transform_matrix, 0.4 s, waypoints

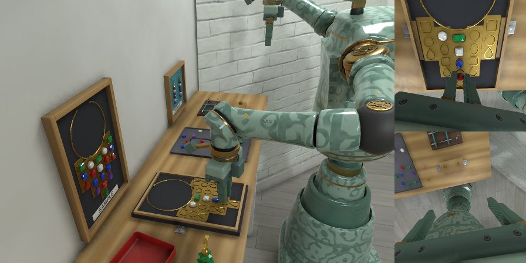R 333 -100 300, 0 0 -100, 0 -100 0, 110. L 395 501 42, -1 0 -100, -27 -96 0, 14. Base. Camera 301 1080 558, 23 -84 -49, -97 -25 -4
right matrix: 1.000 0.001 -0.001 0.333 0.001 -1.000 0.000 -0.100 -0.001 0.000 -1.000 0.300; gripper: 0.110
left matrix: 0.963 -0.269 -0.013 0.395 -0.269 -0.963 0.003 0.501 -0.014 0.001 -1.000 0.042; gripper: 0.014
base: 0.000 0.000 0.000

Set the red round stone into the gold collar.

right matrix: 1.000 0.001 -0.001 0.334 0.001 -1.000 0.000 -0.100 -0.001 0.000 -1.000 0.300
left matrix: 0.963 -0.269 -0.013 0.396 -0.269 -0.963 0.004 0.502 -0.014 0.000 -1.000 0.039; gripper: 0.008
